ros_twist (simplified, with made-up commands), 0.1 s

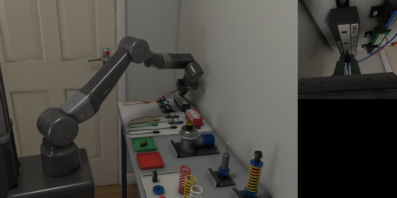R 744 368 906, 8 65 -76, -99 12 0, 13. Base. Camera 68 -1015 1503, 30 87 -39, 95 -32 2

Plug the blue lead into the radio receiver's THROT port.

twist: {linear: {x: -0.004, y: -0.004, z: -0.018}, angular: {x: 0.00, y: 0.00, z: 0.00}}
gripper: {position: 0.000}
cmd_vel: {linear: {x: 0.000, y: 0.000}, angular: {z: 0.00}}
